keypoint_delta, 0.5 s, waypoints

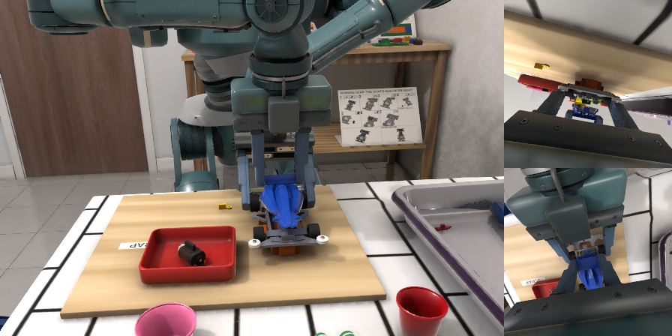R 28 209 499, -1 99 14, 100 0 5, 39. L 26 248 509, 2 59 -80, 100 1 3, 74. Base. Camera 283, -1 37 93, 100 3 0

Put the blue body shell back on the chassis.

R499509508506501498494501498 L502512499490508504506507506 B500500500
